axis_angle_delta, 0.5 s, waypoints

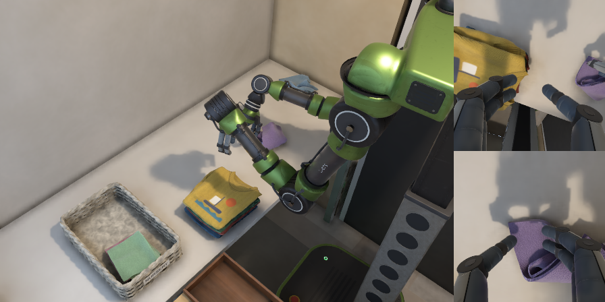R 573 -46 855, 0 -3 -100, -5 -100 3, 36, tips 0 -27 146, 12 26 147, -12 26 147. L 506 165 1014, 0 0 -100, 27 -96 0, 37, tips 0 27 146, 12 -26 147, -12 -27 147. Base. Camera -140 978 2050, 44 -54 -72, -77 -64 1

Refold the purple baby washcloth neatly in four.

right position: 0.0 0.1 -1.7; rotation: -0.07 -0.90 -0.43 0.1; gripper: 3.6; thumb: 0.0 0.0 0.0; index: 0.0 0.0 0.0; middle: 0.0 0.0 0.0
left position: 0.0 0.0 0.0; gripper: 3.7; thumb: 0.0 0.0 0.0; index: 0.0 0.0 0.0; middle: 0.0 0.0 0.0
base: 0.0 0.0 0.0
